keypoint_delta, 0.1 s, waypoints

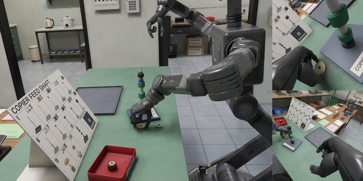R 104 203 1388, 14 91 -40, -95 0 -32, 26, tips 15 18 124, 15 75 125, 6 44 74, -10 40 66, -21 39 59. L -9 525 959, 0 100 0, 98 0 -22, 23, tips 15 -20 124, 16 -73 125, 7 -43 68, -10 -40 61, -21 -39 55. Base. Camera 540, -2 35 94, 100 6 0

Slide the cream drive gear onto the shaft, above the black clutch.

R500500501503501502495501499t500500500i500500500m500500499r500500500l500500500 L500488500484500503514500497t501486497i502515497m500500495r500499497l500499498 B500499500
